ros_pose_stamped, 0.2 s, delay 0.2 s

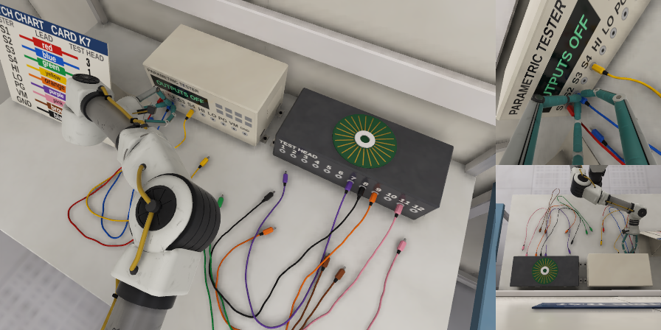R 753 179 59, 79 -1 -62, -62 1 -79, 5, tips 0 0 195, 11 5 199, -12 5 200. Base. Camera 386 -288 724, 40 21 -89, 47 -88 0
pose: {position: {x: 0.7526, y: 0.1787, z: 0.0591}, orientation: {x: -0.633, y: 0.639, z: -0.311, w: 0.308}}
gripper: {position: 0.0046}
thumb: {thumb_x: 0.0000, thumb_y: 0.0004, thumb_z: 0.1945}
index: {index_x: 0.0114, index_y: 0.0053, index_z: 0.1993}
middle: {middle_x: -0.0121, middle_y: 0.0051, middle_z: 0.2002}
base: {forward: 0.0000, left: 0.0000, turn_left: 0.000}

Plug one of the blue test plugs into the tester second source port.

pose: {position: {x: 0.7496, y: 0.1767, z: 0.0559}, orientation: {x: -0.632, y: 0.639, z: -0.312, w: 0.308}}
gripper: {position: 0.0160}
thumb: {thumb_x: 0.0000, thumb_y: -0.0128, thumb_z: 0.1971}
index: {index_x: 0.0161, index_y: 0.0095, index_z: 0.1993}
middle: {middle_x: -0.0160, middle_y: 0.0091, middle_z: 0.1992}
base: {forward: 0.0001, left: 0.0001, turn_left: 0.000}
